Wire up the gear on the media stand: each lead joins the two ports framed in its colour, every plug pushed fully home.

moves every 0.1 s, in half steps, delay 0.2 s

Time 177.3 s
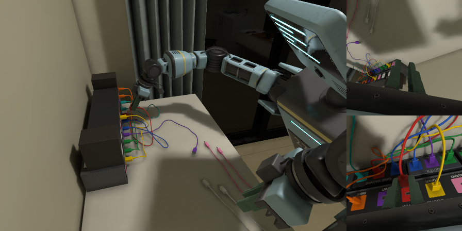C534 R447633457452587488525500403018e548584483 L531590301461587532437500423015e592582233

R468500493
R475498493499500502500
R480500496
R486500496
hold
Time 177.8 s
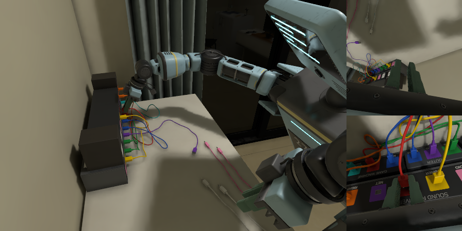C534 R439633455451586488525500403018e542584476 L531590301461587532437500423015e592582233

hold
R494500499
hold
hold
R488500497
R483500495
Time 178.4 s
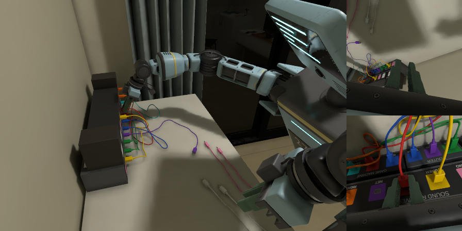C534 R438633455452587488525500403018e541584474 L531590301461587532437500423015e592582233

R478500495
R476502494
R475502493
R478500495
R476500494
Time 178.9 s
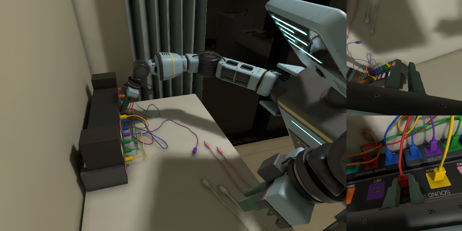C534 R437633454453587488525500403018e539585472 L531589301461587532437500423015e592582233

hold
hold
R488502497
R498502499499500506513
R500500500
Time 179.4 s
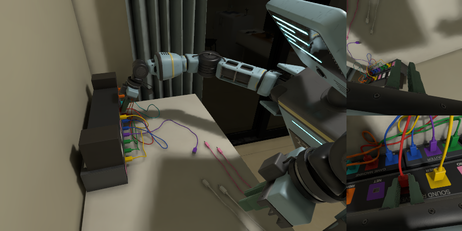C534 R437633454453588488525500403018e538585471 L532589301461586532437500423015e592582233

hold
hold
hold
hold
hold
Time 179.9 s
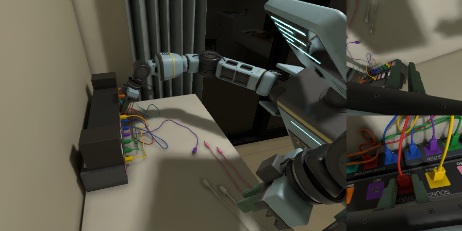C534 R437633454451586488525500403031e539585473 L531590301461587532437500423015e592582233

hold
R519484502500498500504e514486517
R541468500500496500500e534480538
R572464490500488500500e557482559
R596476474498478499500
R605494458498470499500
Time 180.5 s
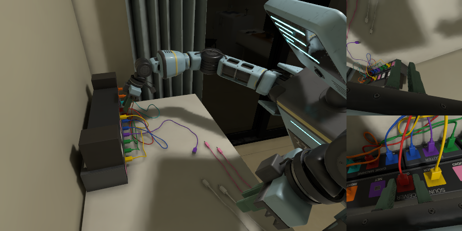C534 R443628454451586487527500404035e546582481 L531590301461587532437500423015e592582233

R605510449500466500500
R602522444501462498500
R601524441499460497500
R601526443499458497500
R601528443499458497500e543518527
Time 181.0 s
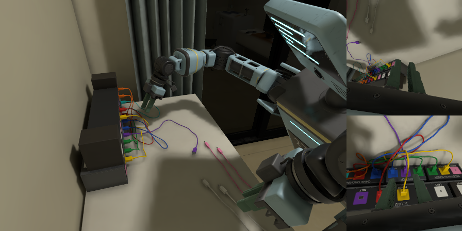C534 R468629444456586475551501414035e560585493 L531590301461587532437500423015e592583233

R601528443501458498500e536516522
R601526443500458500500e536514518
R602528444499462497500
R601528443499464497500
R601534443501466498500
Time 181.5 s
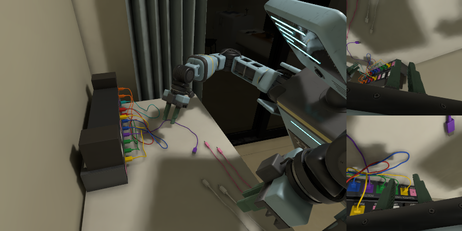C534 R497636427470586460581501441035e572591501 L531590301461587532437500423015e592582233

R597536446500472500500
R570538463498482499500
R539534480498490499500
R517520492
hold
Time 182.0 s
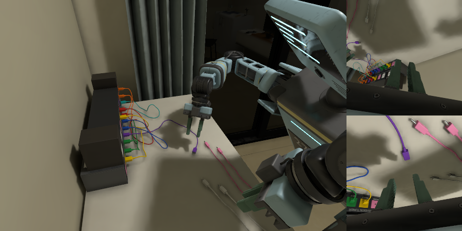C534 R520644415480587454592500461035e576594502 L531590301461587532437500423015e592582233

R500500500
hold
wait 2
R497514497501500498494
R493528495
R495538496500498500500
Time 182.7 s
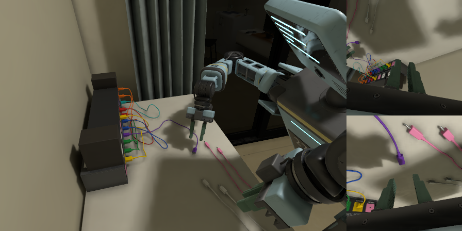C534 R522647414482586453593500463035e576595502 L531590301461587532437500423015e592582233

R498542499
R500546500
R498544499
R498538499
R500530500
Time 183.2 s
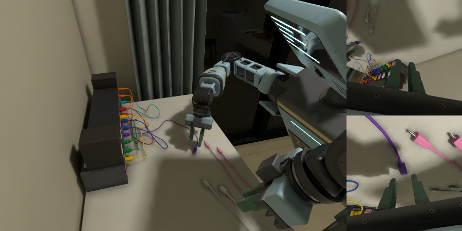C534 R521657413482587453593500464029e573595501 L531590301461587532437500423015e592582233

R502520501
R500510500
R500508500
hold
hold
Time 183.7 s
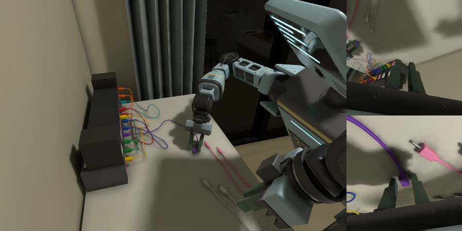C534 R521663413482586453593500464028e572596501 L531590301461587532437500423015e592582233

R500508500503500499478
R500506500
hold
R498506499500500500500
hold
hold
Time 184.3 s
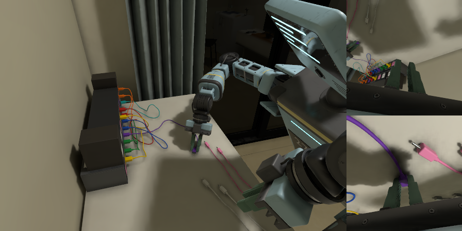C534 R521663413482587454593500464015e572596501 L531590301461587532437500423015e592582233

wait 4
R497490501
R494470504500502500500
R476440520500510500500
R455422539500518500500
R435430559500524500500
R422448569500528500500
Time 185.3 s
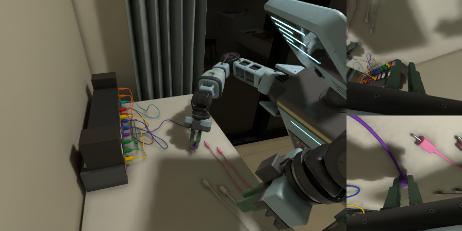C534 R518657415481587454592500461015e573596501 L531590301461587532437500423015e592582233

R416462575500532500500
R416468575500536500500
R417472577500536500500
R417472577502536501500
R417472577502538501500
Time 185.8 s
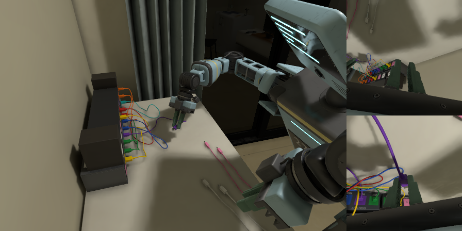C534 R498643433470587461578499438015e575594502 L531590301461587532437500423015e592582233

R417472576501538503500
R417472576501538503500
R417472577500536500500
R415472577500534500500
R413476576502532501500
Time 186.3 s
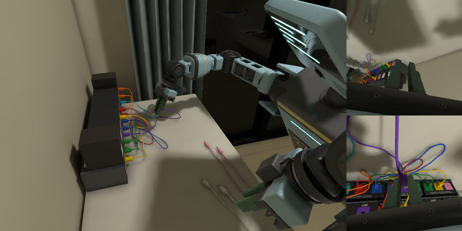C534 R476635454458587474553500415015e569592499 L531590301461587532437500423015e592582233

R406488566502528501500
R405502553502524501500
R426514529502516501500
R455518509
R480512500501502503500
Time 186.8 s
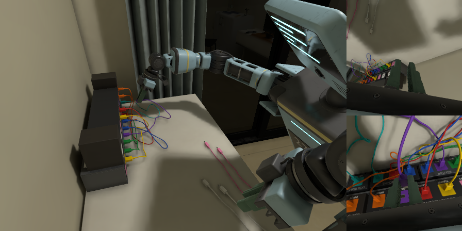C534 R450631473453587486526499403015e551590487 L531590301461587532437500423015e592582233

Re497470492
hold
Re500470496
R498500499e501460494
hold
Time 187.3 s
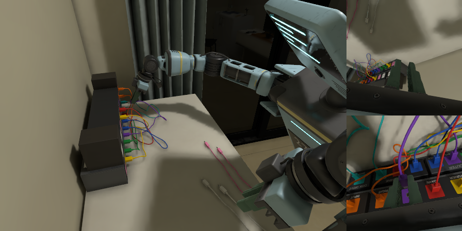C534 R446633473452587488524500403015e549590485 L531590301461587532437500423015e592582233

hold
hold
R488500497
R474498495
R463498491
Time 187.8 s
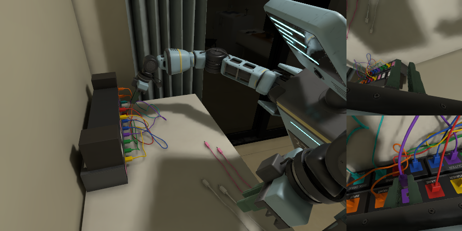C534 R445633473452587488524500403015e549585484 L531590301461587532437500423015e592583233

R462498492498500499500
R468498493
R475498493
R483500495
R486500496
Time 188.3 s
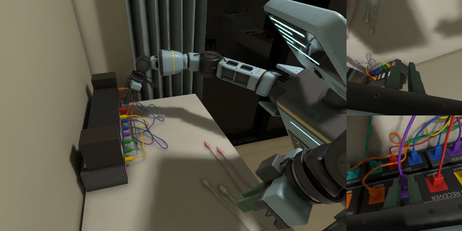C534 R437633471452587487525499403015e540586475 L531590301461587532437500423015e592583233

hold
hold
hold
R488500497
R481500494
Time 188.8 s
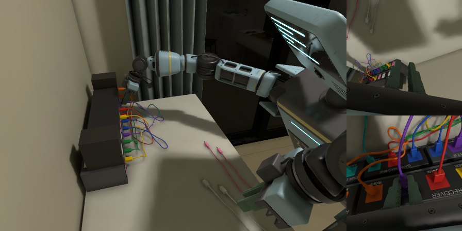C534 R435633471452587487524499403015e537587470 L531590301461587532437500423015e592583233

R476500494
R476502494
R473502493
R475502493
hold
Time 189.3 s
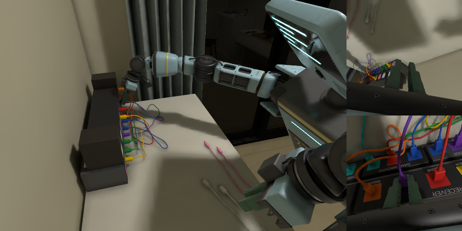C534 R433633470454588487525499403015e533588464 L531589301461587532437500423015e592583233

R476502494
hold
hold
R488502497
R498502499501500509513
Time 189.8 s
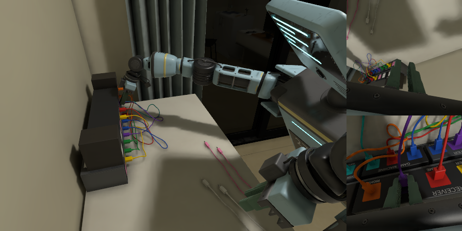C534 R432633470455588487525498403015e531589459 L532589301461586532437500423015e592583233

R500502500499500506500
R501502498
hold
hold
hold
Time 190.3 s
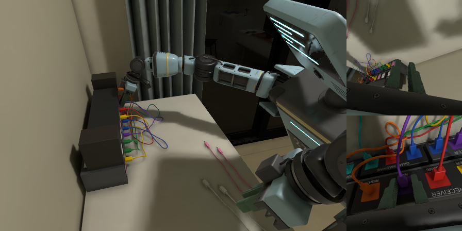C534 R432633470452587487525499403028e535588467 L531590300461587532437500423015e592583233

hold
hold
R515486504
R533472510
R556468517e559470571
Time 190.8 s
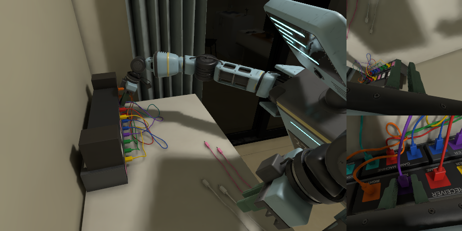C534 R433633470452587487525499403028e535588468 L531590301461587532437500423015e592583233

R575472519
R586486522
R586502522
R571510517
R547510512
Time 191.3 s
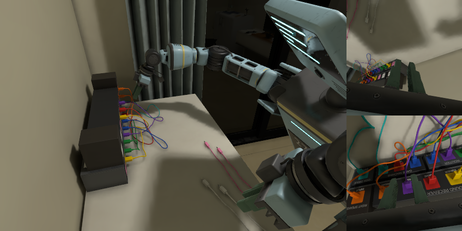C534 R451627475452587487524499403028e552583486 L531590301461587532437500423015e592582233

R522506505
hold
hold
hold
B492500500
B478500500
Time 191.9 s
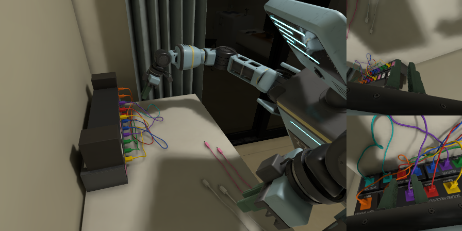C534 R459628477452587487525499403028e562586495 L531590301461587532437500423015e592582233

B466499500
B464499500
B474500500
hold
hold
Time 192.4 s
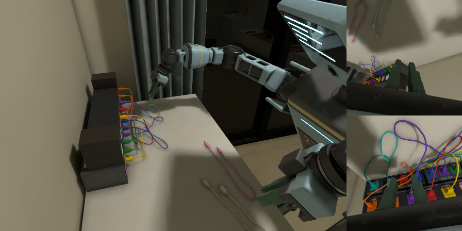C534 R471628480452587487525499403028e573586498 L543589304461586532437500423015e604582236

hold
hold
hold
hold
hold
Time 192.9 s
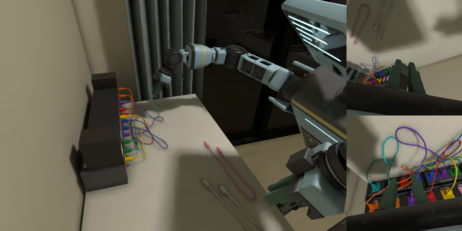C534 R473628480452587487525499403028e576586498 L544590304461587532437500423015e606582236

hold
hold
R519504480500504500503
R540508458500510500500
R559512438500524500500
